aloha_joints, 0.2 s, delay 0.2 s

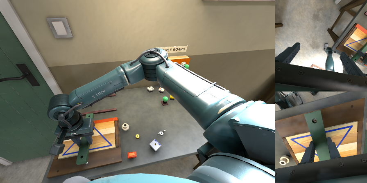R joints 94 5 -106 94 -87 74 -75, 393 49 74, 0 0 -100, 29 96 0, 32. L joints -35 129 40 93 121 -87 26, 458 349 288, 0 0 -100, 0 -100 0, 110. Torso joints 391. Base. Head -28 39. Camera 105 -41 510, 68 -37 -63, -48 -88 0
[-0.615, 2.245, 0.692, 1.615, 2.104, -1.511, 0.449, 1.00, 1.637, 0.093, -1.846, 1.637, -1.523, 1.300, -1.315, 0.29, 0.391, 0.000, 0.000, 0.000, -0.497, 0.681]

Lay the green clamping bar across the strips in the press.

[-0.614, 2.245, 0.692, 1.615, 2.104, -1.511, 0.450, 1.00, 1.628, 0.091, -1.853, 1.636, -1.533, 1.292, -1.313, 0.00, 0.391, 0.000, 0.000, 0.000, -0.496, 0.681]
